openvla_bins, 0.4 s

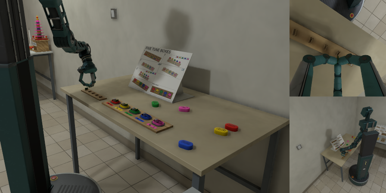R -342 -62 1582, 0 95 32, -62 -26 74, 5, tips 0 -11 136, 8 5 136, -10 6 136. Base. Camera 495, 0 -95 -32

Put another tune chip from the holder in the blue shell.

183 122 85 126 122 132 0 128 128 128 128 128 128 128 128 128 128 128 128
